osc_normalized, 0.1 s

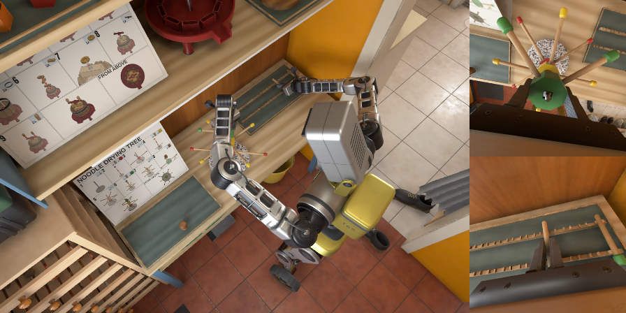R 571 -482 54, 76 -12 -64, -16 -99 0, 9. L 525 12 273, 0 0 -100, -20 -98 0, 60. Base. Camera 41 527 1471, 29 -33 -90, -78 -62 -2

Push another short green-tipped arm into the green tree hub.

[-0.043, 0.123, 0.078, -0.001, -0.001, 0.050, 1.00, 0.000, 0.000, 0.000, 0.000, 0.000, 0.000, 0.10, 0.000, 0.000, 0.000]
